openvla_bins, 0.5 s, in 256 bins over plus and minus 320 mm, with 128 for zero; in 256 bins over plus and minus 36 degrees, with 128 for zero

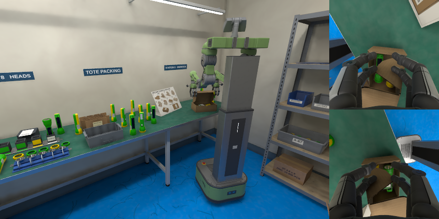R 635 -187 1996, 2 98 19, 12 19 -97, 33, tips 18 -25 146, 18 24 147, -18 23 146, -18 -26 147. L 349 -168 1946, 3 98 20, -23 -19 96, 33, tips 19 25 147, 18 -25 147, -18 -24 146, -18 26 146. Base. Camera 654, -1 -95 -32

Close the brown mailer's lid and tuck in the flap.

131 144 116 130 129 128 68 128 128 128 128 128 128 128 129 128 128 128 128 131 144 116 130 127 129 68 128 128 128 128 128 128 128 128 128 128 128 128 128 128 128
